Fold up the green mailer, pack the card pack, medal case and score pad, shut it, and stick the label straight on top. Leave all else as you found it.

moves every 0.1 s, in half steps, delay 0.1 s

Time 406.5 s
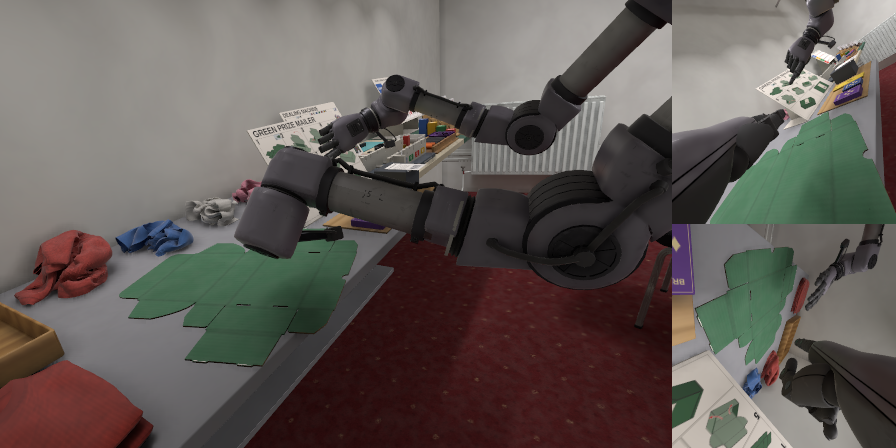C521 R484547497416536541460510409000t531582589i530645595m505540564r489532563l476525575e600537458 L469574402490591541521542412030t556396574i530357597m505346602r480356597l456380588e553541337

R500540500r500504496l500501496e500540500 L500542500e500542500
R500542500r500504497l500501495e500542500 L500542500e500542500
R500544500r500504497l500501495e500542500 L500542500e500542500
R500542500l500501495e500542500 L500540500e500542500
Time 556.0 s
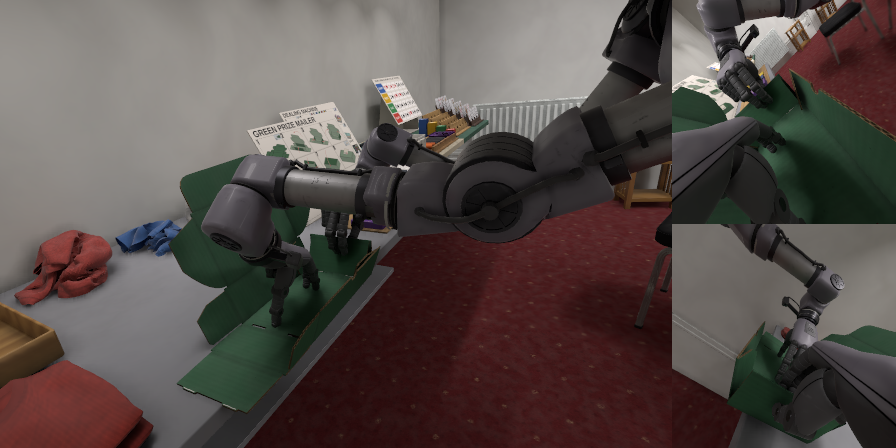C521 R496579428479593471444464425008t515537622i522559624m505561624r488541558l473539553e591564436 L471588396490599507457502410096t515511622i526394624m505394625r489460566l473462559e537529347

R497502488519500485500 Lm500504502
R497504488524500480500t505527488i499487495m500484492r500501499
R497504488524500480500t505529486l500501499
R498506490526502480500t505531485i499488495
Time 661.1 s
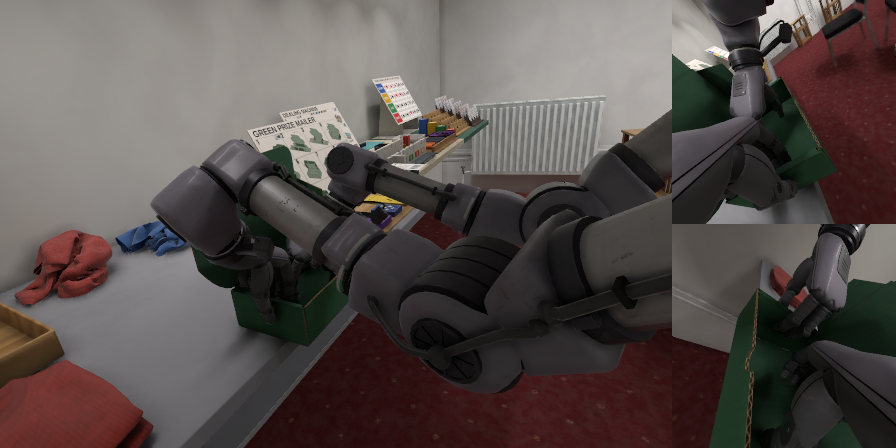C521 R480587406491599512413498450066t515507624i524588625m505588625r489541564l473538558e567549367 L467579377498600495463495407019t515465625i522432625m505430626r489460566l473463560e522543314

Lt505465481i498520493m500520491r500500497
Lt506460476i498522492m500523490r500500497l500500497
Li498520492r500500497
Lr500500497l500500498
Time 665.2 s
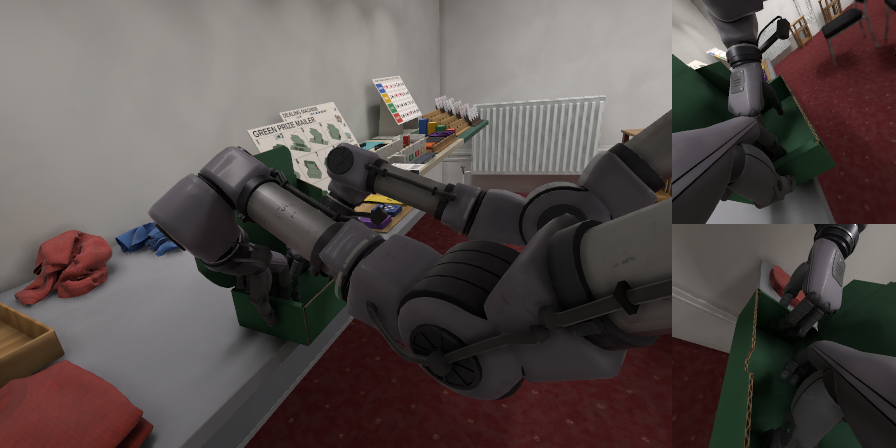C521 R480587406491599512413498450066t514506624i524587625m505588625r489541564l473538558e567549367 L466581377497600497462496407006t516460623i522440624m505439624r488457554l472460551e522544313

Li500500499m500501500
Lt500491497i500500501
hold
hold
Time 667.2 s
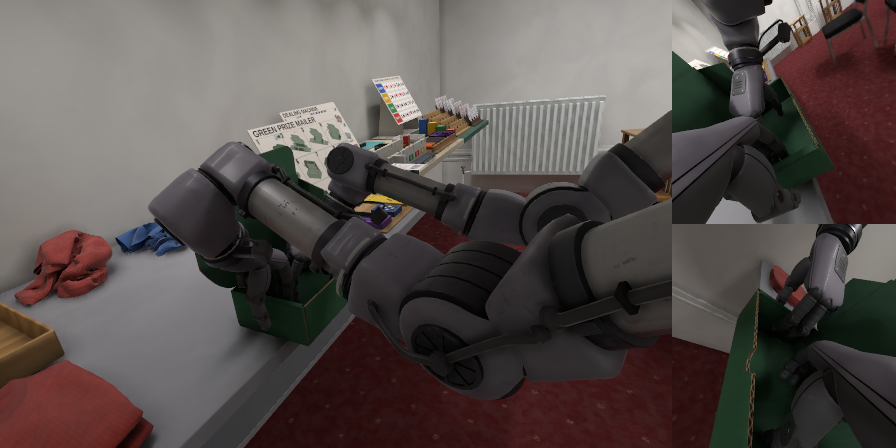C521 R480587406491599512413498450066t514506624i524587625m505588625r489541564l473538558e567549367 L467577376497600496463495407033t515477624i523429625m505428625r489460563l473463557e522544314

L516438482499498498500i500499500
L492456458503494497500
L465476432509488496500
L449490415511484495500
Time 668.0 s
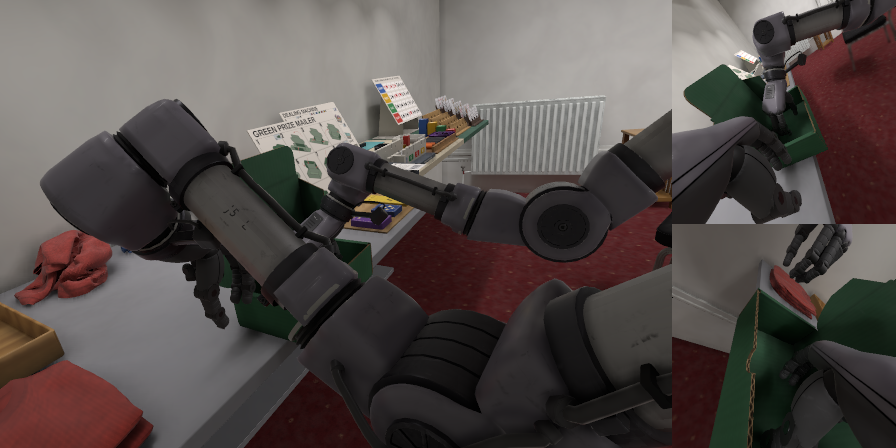C521 R480587406491599512413498450066t514506624i524588625m505588625r489541564l473538558e567549367 L454563351501600508479508403035t515478624i523428625m505428625r489460566l473462559e510550292

L439510437515486495500
L430524457518486496500
L427536474519486498500
L456526489513490499500
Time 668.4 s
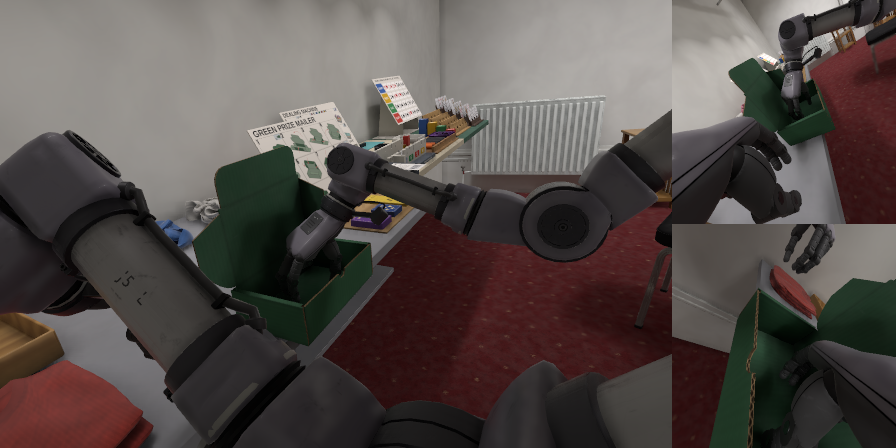C521 R480587406491599512413498450066t514506624i524587625m505588625r489541564l473538558e567549367 L441565342502598518488518402035t515478624i523428625m505428625r489460566l473462559e503549277

L485514496
L502504499
hold
Lt508494501i501492500m500507500r500502493l500502495
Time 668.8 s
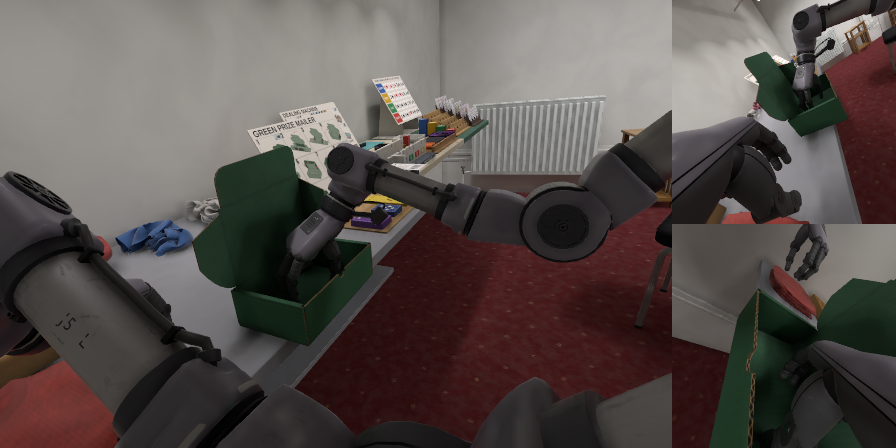C521 R480587406491599512413498450066t514506624i524587625m505588625r489541564l473538558e567549367 L437568342502597522491522403035t515478624i523428625m505428625r489460566l473462559e502549276

Lt515478498i502481500m500514497
Lt514467490i502481500m500517493l500501496
Lt508460478i502481499m500517492
Lt503463473i502481497m500516491
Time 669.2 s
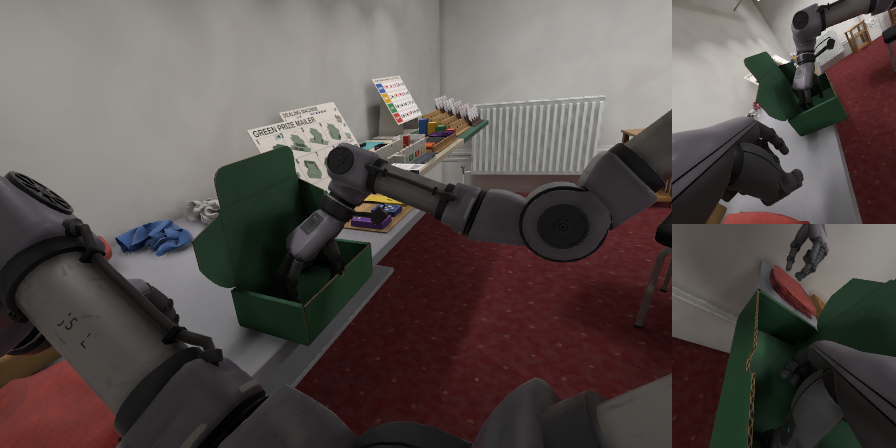C521 R480587406491599512413498450066t514506624i524587625m505588625r489541564l473538558e567549367 L437568342502597522491522403004t530446615i525407625m505446619r489462559l473464554e502549276

Lt501472474i502481495m500514489
Li502482493m500514488
Li502482492m500512488
Li502483491m500511487
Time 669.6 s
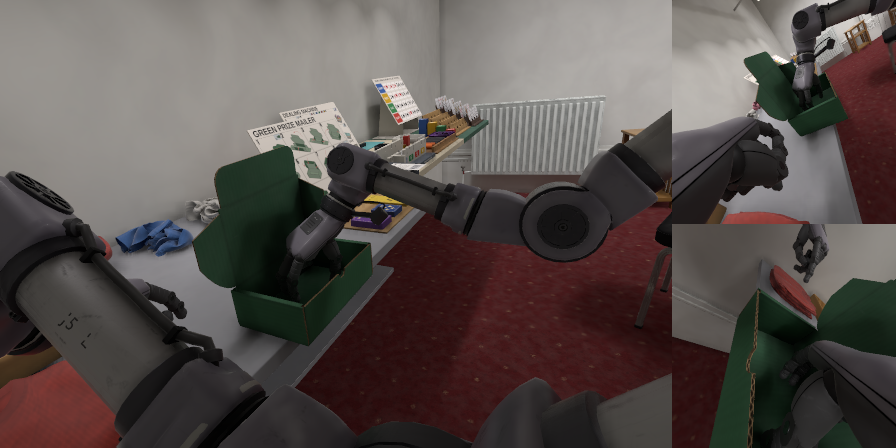C521 R480587406491599512413498450066t514506624i524587625m505588625r489541564l473538558e567549367 L437568342502597522491522403000t531418590i528380617m505466603r489462559l473464554e502549276

Li502485490m500510486
Li501489491m500506488
Li501490491m500503491
Li501489489m500500493
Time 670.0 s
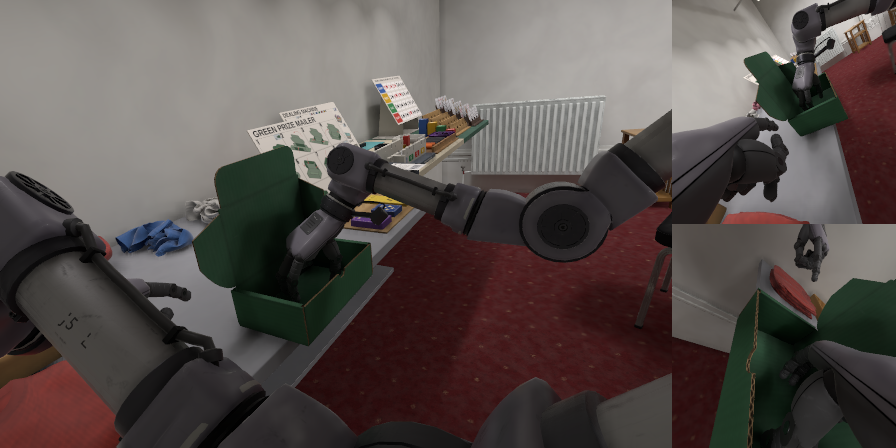C521 R480587406491599512413498450066t514506624i524587625m505588625r489541564l473538558e567549367 L437568342502597522491522403000t531418589i529366606m505474589r489462559l473464554e502549276

L500504500i501491491m500499494
L486510513502500499500m500499495
L470516526504500500500m500498495
L463520534504500500500m500498495
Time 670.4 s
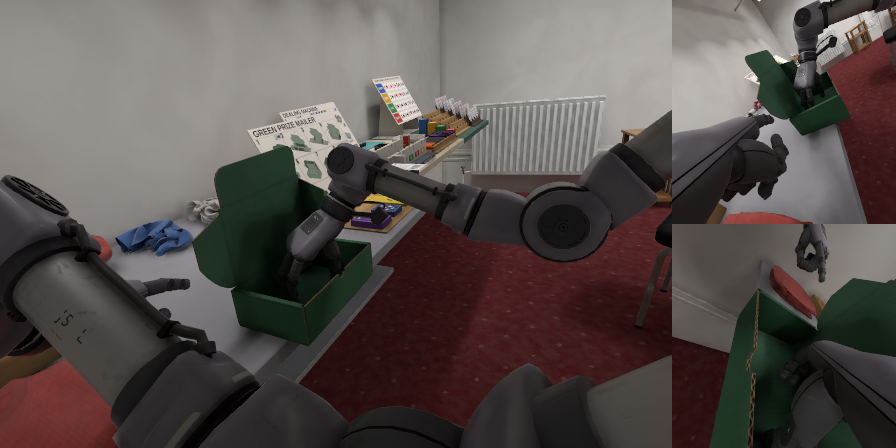C521 R480587406491599512413498450066t514506624i524588625m505588625r489541564l473538558e567549367 L434569345502597524491524403000t531418589i530357598m505472582r489462559l473464554e500546279

L466520537504500500500m500498495
L491512543504502500500m500498495
L516504550503504501500m500498495
L528502553501504502500m500497495
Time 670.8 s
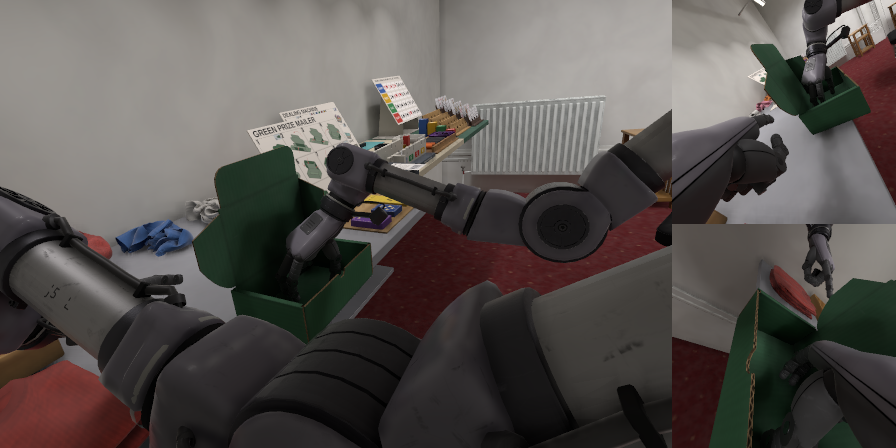C521 R480587406491599512413498450066t514506624i524587625m505588625r489541564l473538558e567549367 L432572356503596527489527404000t531418589i530357598m505469574r489462559l473464554e498539287

L531500550502504499500m500497496
L539500518502502499500m500497496
L545502484m500497496
L547508472502500499500i500500499m500497496
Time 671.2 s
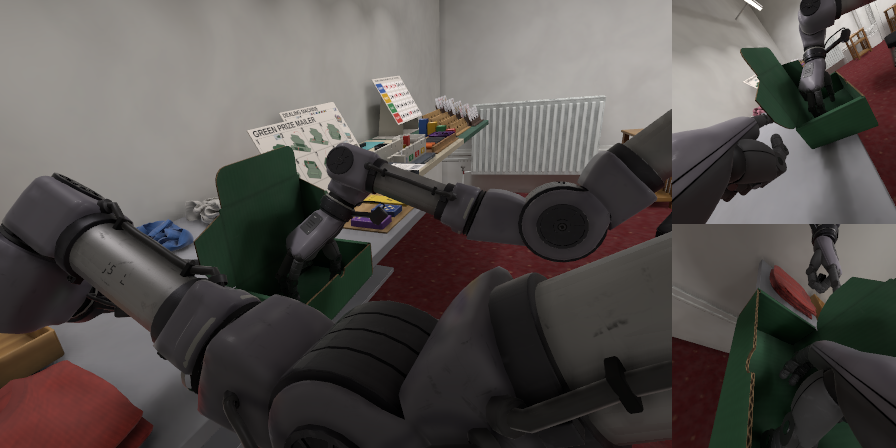C521 R480587406491599512413498450066t514506624i524587625m505588625r489541564l473538558e567549367 L439571358503596527488528405000t531418589i530357597m505465569r489462559l473464554e503544289

L544508480m500496496
L542506492i500499498m500496496
L542504501502500499500m500497497
L542504512504498500500i500497497
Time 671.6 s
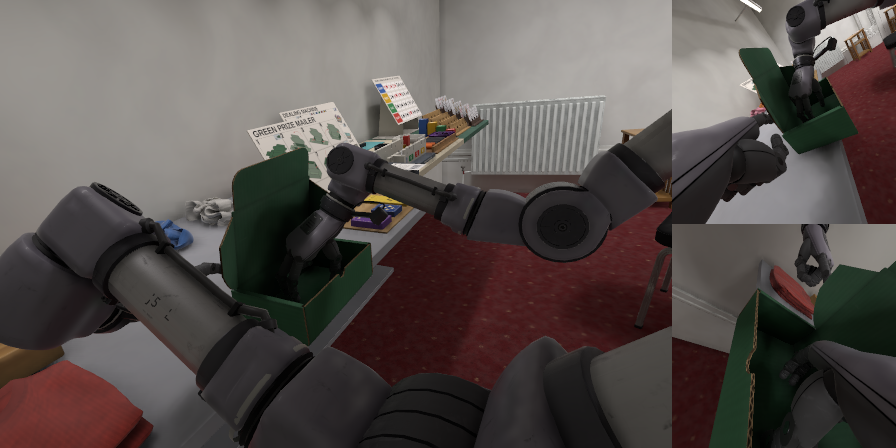C521 R480587406491599512413498450067t514506624i524587625m505588625r489541564l473538558e567549367 L446572357503596528489529405000t531418589i530358598m505460564r489462559l473464554e509552286

L544504520504496500500
L538500527502496499500i500497498
L532498536502496499500i500497497
L521498541503494501500i500497496
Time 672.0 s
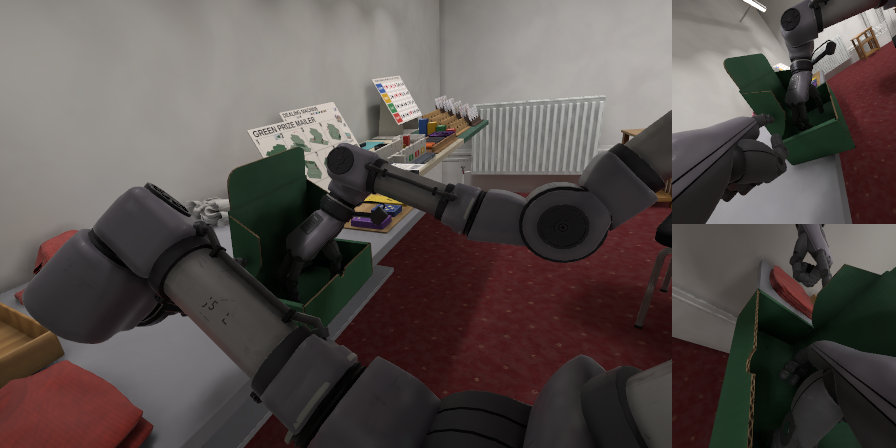C521 R480587406491599512413498450066t514506624i524587625m505588625r489541564l473538558e567549367 L453572363502595531493531405000t531418589i530357598m505460564r489462559l473464554e516556289

L514500542503494501500i500497496
L505502541502494499500i501495493
L497502538502496499500
L489502534i501495493
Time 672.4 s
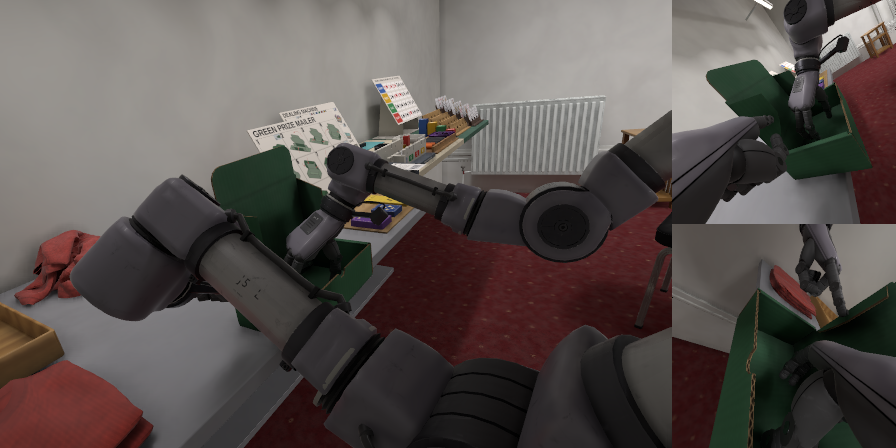C521 R480587406491599512413498450066t514506624i524587625m505588625r489541564l473538558e567549367 L454572371501594533498533406000t531418589i530355595m505460564r489462559l473464554e518555295

L485502526i501495493
L489502516i501495493
L497502503498498501500i501496493
L501502497
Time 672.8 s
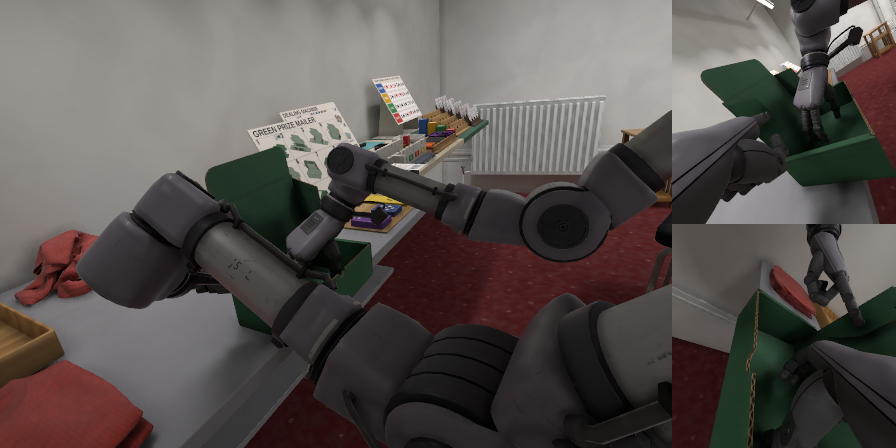C521 R480587406491599512413498450066t514506624i524587625m505588625r489541564l473538558e567549367 L451572375501595533497533405000t531418589i531351589m505460564r489462559l473464554e516552298

hold
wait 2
Li500498497
Li500499498
Li500499499
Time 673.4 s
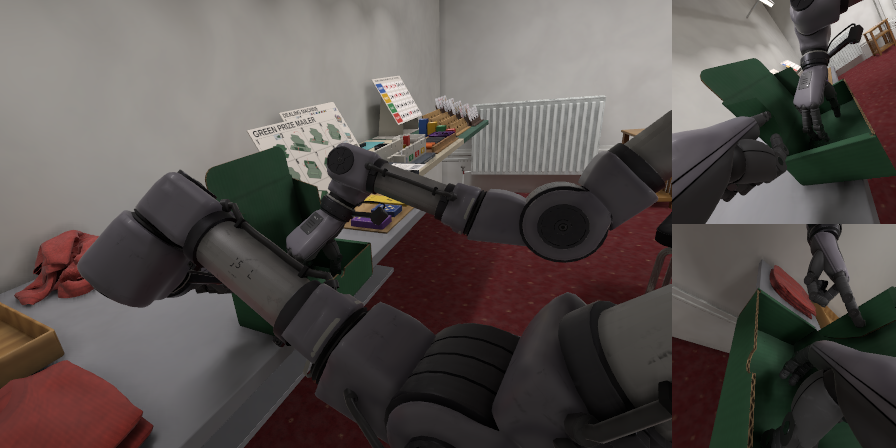C521 R480587406491599512413498450066t514506624i524588625m505588625r489541564l473538558e567549367 L451572375500595532497532405000t531418589i531350588m505460564r489462559l473464554e516552298

Li500503504
Li499509511
Li498513515
Li498513514
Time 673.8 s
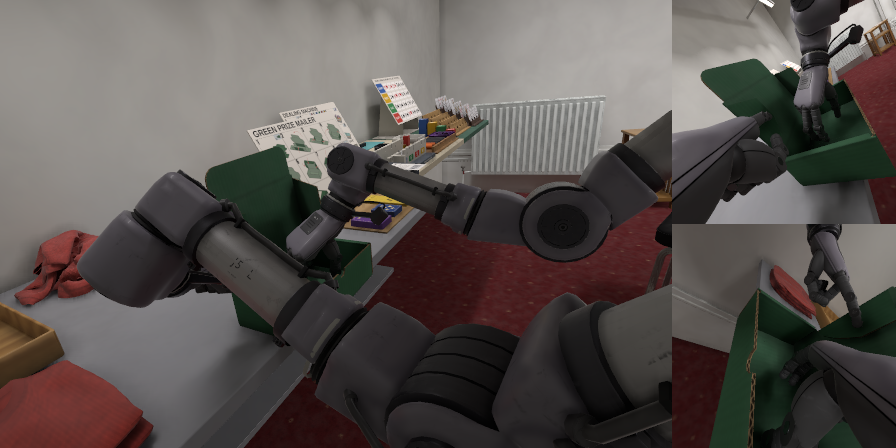C521 R480587406491599512413498450066t514506624i524588625m505588625r489541564l473538558e567549367 L451572375500595533497533405000t531418589i530360600m505460564r489462559l473464554e516552298

Li499511511
Li499504505
Li500496497
Li501488488
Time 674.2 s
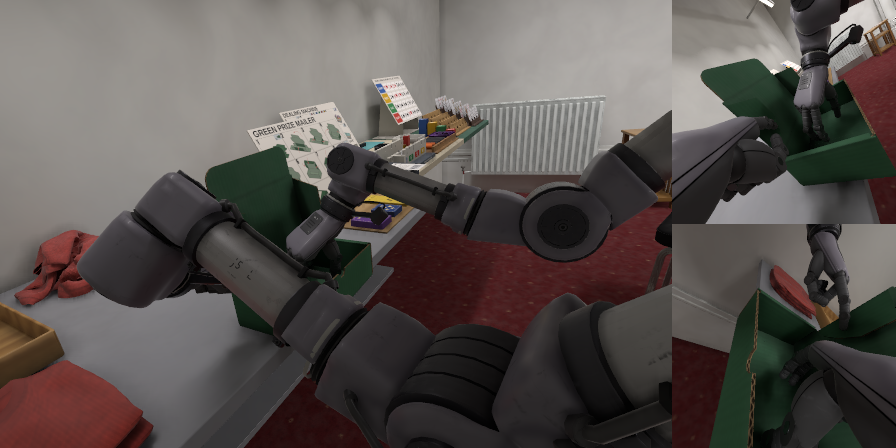C521 R480587406491599512413498450066t514506624i524588625m505588625r489541564l473538558e567549367 L451572375501595532498532405000t531418589i529364605m505460564r489462559l473464554e516552298

Li502487486
Li501490488
Li501495493
Li501495493
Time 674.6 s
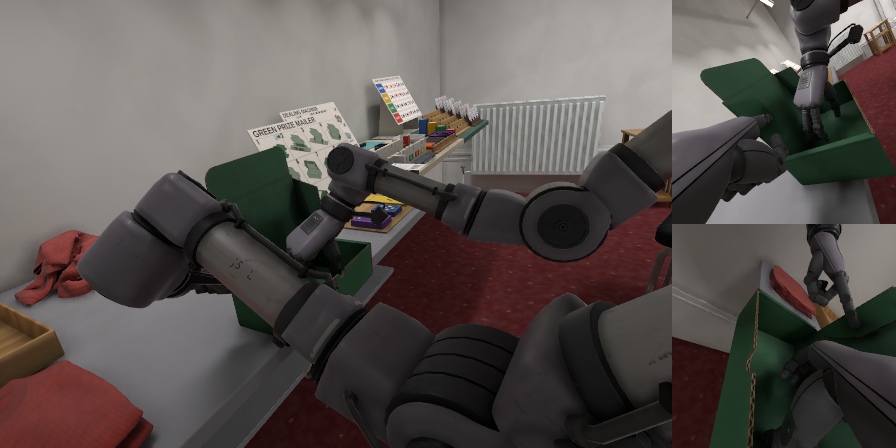C521 R480587406491599512413498450066t514506624i524588625m505588625r489541564l473538558e567549367 L451572375500595532498532405000t531418589i531353592m505460564r489462559l473464554e516552298

Li501496493
Li501496494
hold
Li500498497
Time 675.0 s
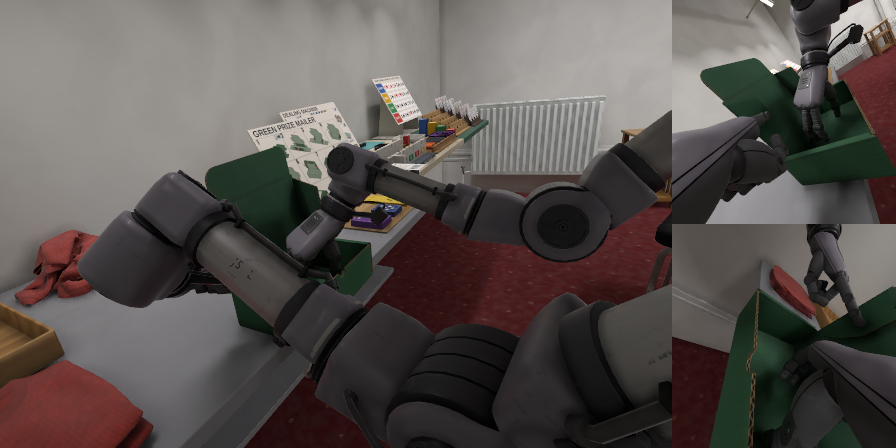C521 R480587406491599512413498450066t514506624i524588625m505588625r489541564l473538558e567549367 L451572375500595532498532405000t531418589i531349586m505460564r489462559l473464554e516552298

Li500503505
Li499508512
Li499511515
Li499510513
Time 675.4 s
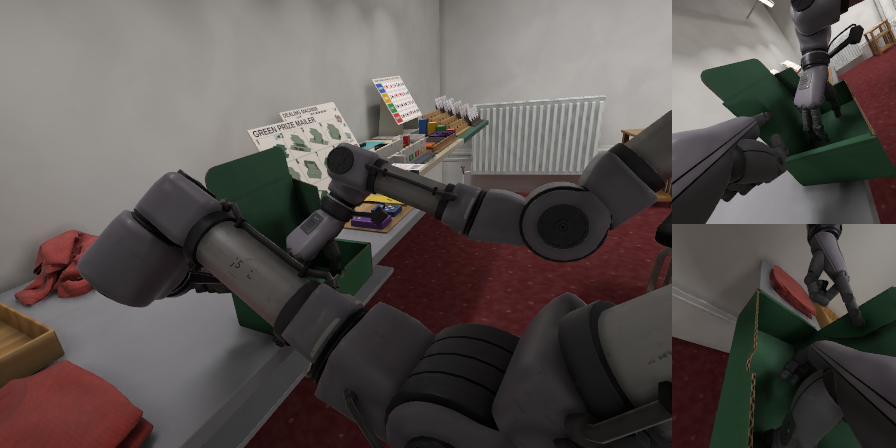C521 R480587406491599512413498450066t514506624i524588625m505588625r489541564l473538558e567549367 L451572375500595533497533405000t531418589i530357598m505460564r489462559l473464554e516552298

L505502496i499505506
L512502484i500497496
L521502469
L519502459499502498500i501495493
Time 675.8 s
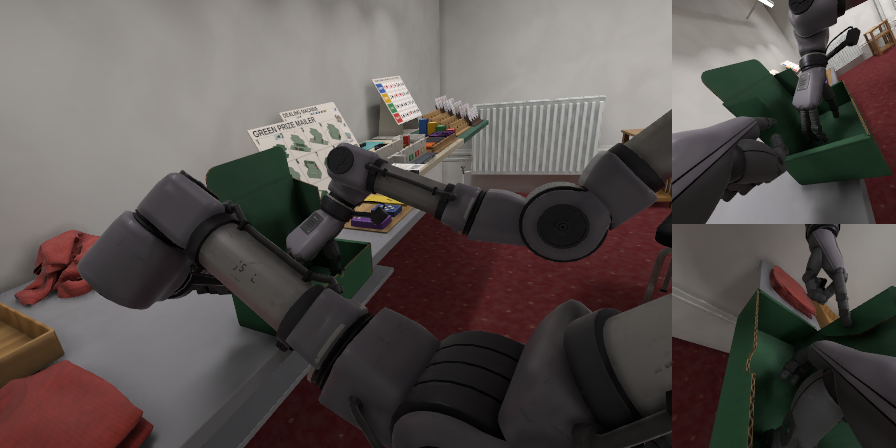C521 R480587406491599512413498450066t514506624i524588625m505588625r489541564l473538558e567549367 L454572371500595532498532405000t531418589i530358599m505460564r489462559l473464554e518554296

L511500456497506499500i501495493
L499500459497508499500i501495493
L493502464497508499500i501495493
L490502472i501495493
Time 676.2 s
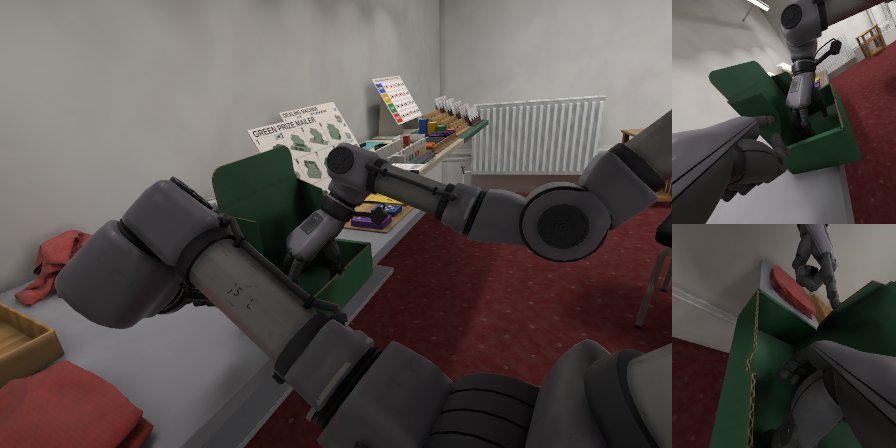C521 R480587406491599512413498450066t514506624i524588625m505588625r489541564l473538558e567549367 L453572364502595531493531405000t531418589i530356596m505460564r489462559l473464554e516556289

L488500479498504501500i500497497
L487502482498504501500i500499499
L486500482499504498500i500502502
L490500487499504498500i500503504
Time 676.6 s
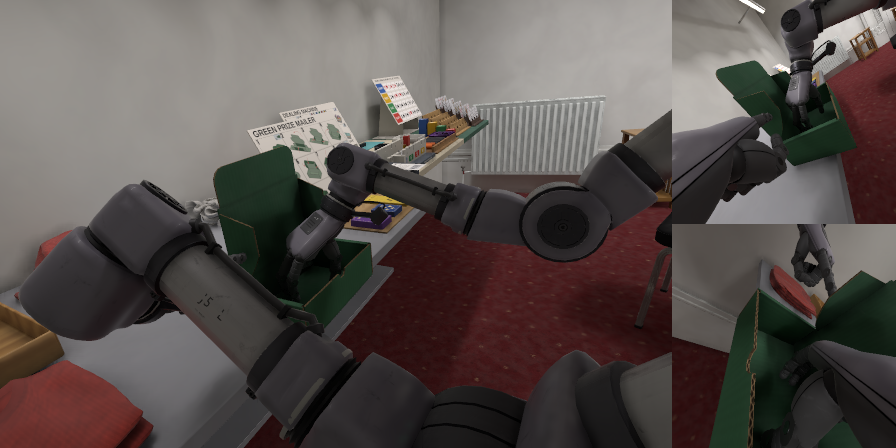C521 R480587406491599512413498450066t514506624i524587625m505588625r489541564l473538558e567549367 L450572360503595530491530405000t531418589i531354594m505460564r489462559l473464554e513555287

hold
L502502499500500500500
Li500501500
R509520496t501500500r500499501 L505502491498500501500i500500499
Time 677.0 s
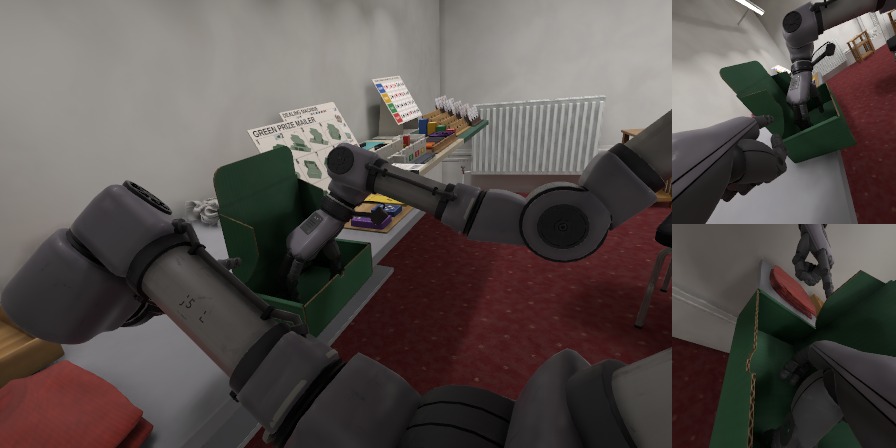C521 R480587406491599512413498450066t514506624i524587625m505588625r489541564l473538558e567549367 L449572359503595530490530405000t531418589i530357597m505460564r489462559l473464554e512554286

R509506496t501499500m500501500l500500501 L514490459492500501500i500500499
R507492497496500500500t501498500i500502500m500502500r500500501 L522478422483498501500
R502488499496510500500t501496500i500502500m500502500r500500501l500500501 L526470401478498501500
R493490503496522500500r500500501l500500501 L525468403478500501500
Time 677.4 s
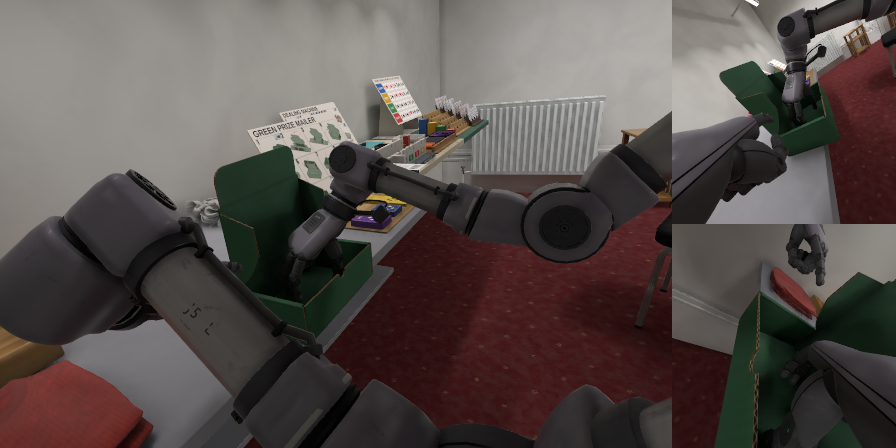C521 R481586406492599510411498455070t515504624i524590625m505589625r489540565l473538559e567550367 L454567343501598519490519402000t531418589i530357597m505460564r489462559l473464554e512557279

R488496508494528501500 L521472425487510501500
R490498507494526501500 L522482451496520500500
R493500508495526498500 L522488477503528497500
R491500509495526498500 L523490492509532496500
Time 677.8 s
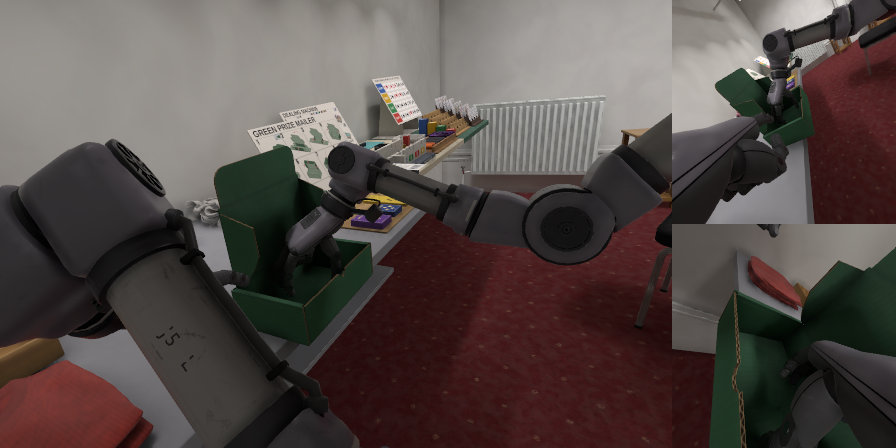C521 R479585407495600507404497473072t515503624i524590625m505590625r489540566l473538560e567549366 L459563334504599517476517404000t531418589i530357597m505460564r489462559l473464554e510557269

R484500509497516499500 L520490495511536495500
R479500512498508501500 L519492498511534495500
R476498515 L511494500507522497500
R477500517500502500500 L504498500
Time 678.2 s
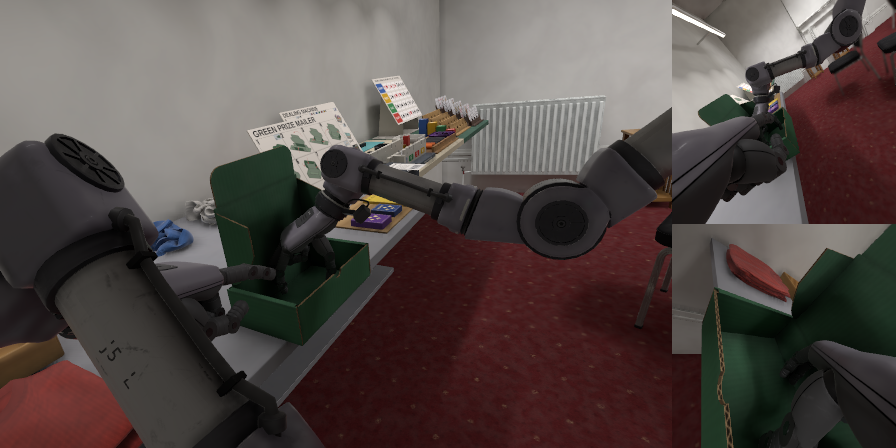C521 R475585409495600506402496479072t515503624i524590625m505590625r489540566l473538560e564547368 L462562334509597522459523412000t531418589i530357597m505460564r489462559l473464554e507555267

R476500515
R475502513m500501500
R476500515501502502500
R478500514
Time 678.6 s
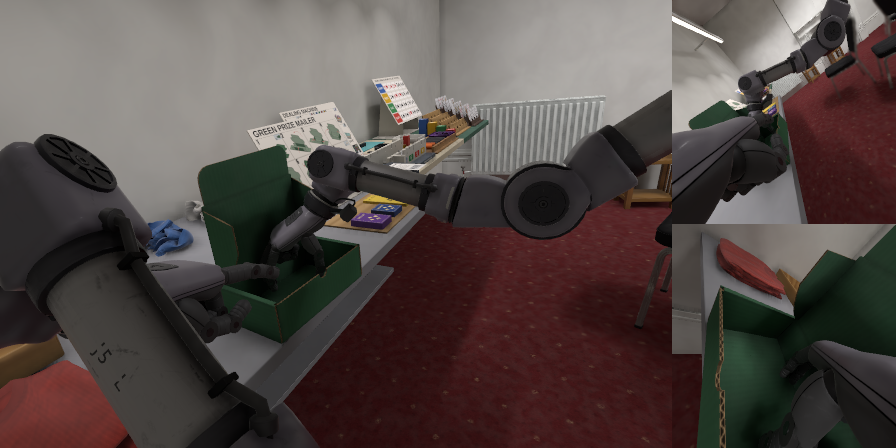C521 R469585413495600506402496480072t515503624i524590625m505590625r489540566l473538560e561541372 L462561334510597522458524412000t531418589i530357597m505460564r489462559l473464554e507555267

R486500508
R496496502
R508482494
R516462491
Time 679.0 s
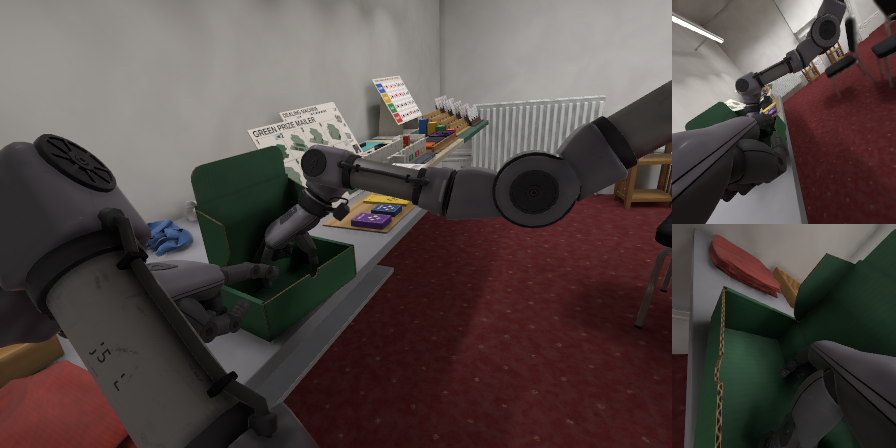C521 R469584413495600506402496480072t515503624i524590625m505590625r489540566l473538560e560540372 L462562334510597522458524412000t531418589i530357597m505460564r489462559l473464554e507555267

R514430492
R514406492499498498500
R529402487499488498500
R553414481499476498500
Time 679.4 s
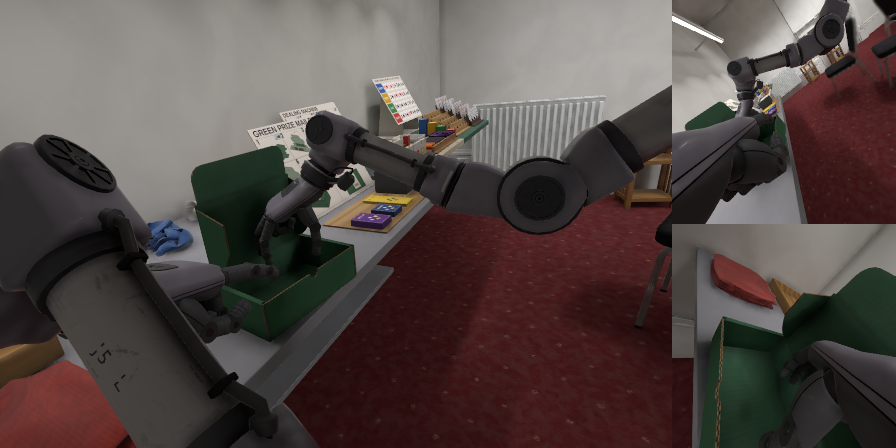C521 R473566411494600506403496477072t515503624i524590625m505590625r489540566l473538560e560540370 L462561334510597522458524412000t531418589i530357597m505460564r489462559l473464554e507555267

R580442488499474498500
R596464505499478498500
R605480523498490501500
R604486532495500502500
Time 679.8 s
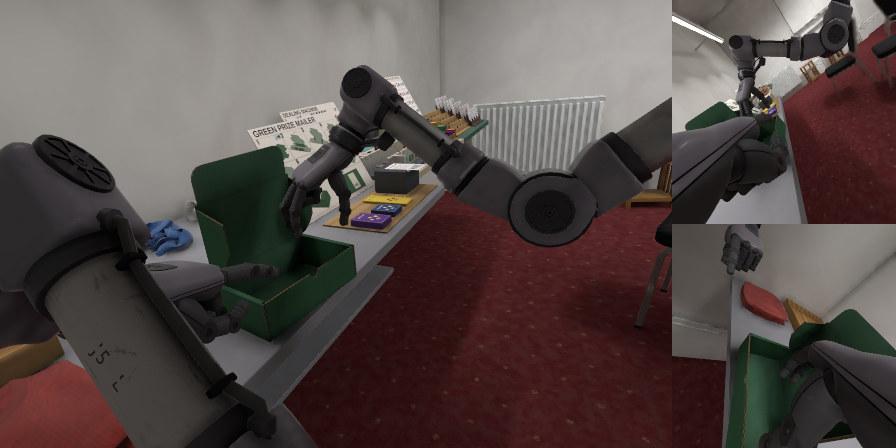C521 R491557412493600506407495464072t515503624i524590625m505591625r489540566l473538560e567548372 L462562334510597522458524412000t531418589i530357597m505460564r489462559l473464554e507555267

R604494537491508504500
R604498541490514507500
R605498543491516509500
R605498543491516509500
